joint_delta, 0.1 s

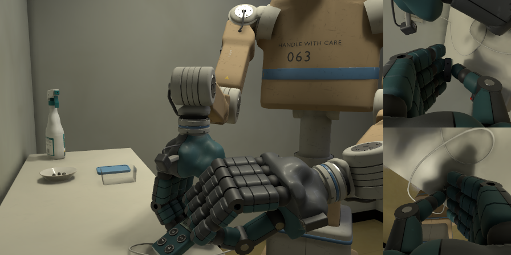R joints 41 3 67 6 -105 106, 609 -168 28, 0 0 -100, -9 -100 0, 2, tips 0 -17 180, 43 10 184, 14 10 184, -14 10 184, -43 10 184. L joints 42 -2 44 77 -47 -69, 730 -92 96, 48 -83 -28, -36 10 -93, 8, tips 0 21 180, 43 -13 184, 14 -13 184, -14 -13 184, -43 -13 184. Torso joints 547. Camera 1162 86 302, -90 -42 -14, -42 91 0

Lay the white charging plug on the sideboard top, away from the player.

R498499497498505499498t500505500i500497500m500497500r500497500l500497500 L501500497502500498492t500487495i500507497m500505498r500505498l500507497
